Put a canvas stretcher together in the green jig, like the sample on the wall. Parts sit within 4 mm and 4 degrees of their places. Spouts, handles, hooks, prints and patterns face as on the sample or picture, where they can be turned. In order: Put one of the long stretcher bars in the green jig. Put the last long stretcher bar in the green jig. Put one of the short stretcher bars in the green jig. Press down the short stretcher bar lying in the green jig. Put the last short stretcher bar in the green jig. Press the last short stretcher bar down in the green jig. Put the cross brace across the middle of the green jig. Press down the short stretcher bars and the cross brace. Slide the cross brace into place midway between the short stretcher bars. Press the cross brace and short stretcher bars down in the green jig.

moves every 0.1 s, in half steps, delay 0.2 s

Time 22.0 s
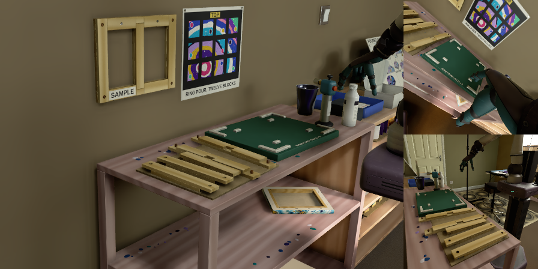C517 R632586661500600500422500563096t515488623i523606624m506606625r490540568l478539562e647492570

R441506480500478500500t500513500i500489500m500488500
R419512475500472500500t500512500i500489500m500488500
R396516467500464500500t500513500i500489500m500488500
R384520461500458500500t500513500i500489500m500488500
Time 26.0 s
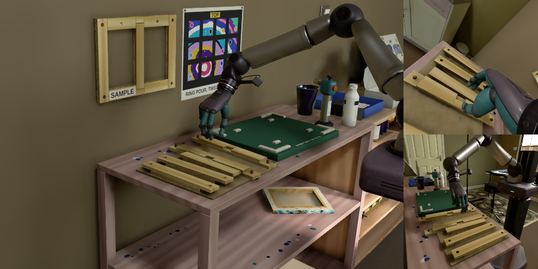C517 R512618625500600500430500428042t515518624i523576626m506576625r490540567l479539559e604529623

R467552534
R475540526
R486522516
hold
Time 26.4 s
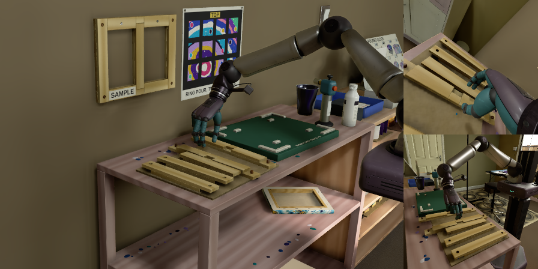C517 R506627631500600499432500427044t515517624i523576626m506577625r490540567l479539559e597539626

R501502503502500501500
hold
hold
hold
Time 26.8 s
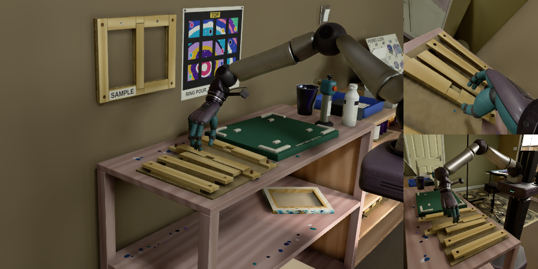C517 R505629632500600499432500427044t515517624i523576626m506577625r490540567l479539559e596541626

R505506502
R508514506
R510520507
R506520505
R505520502
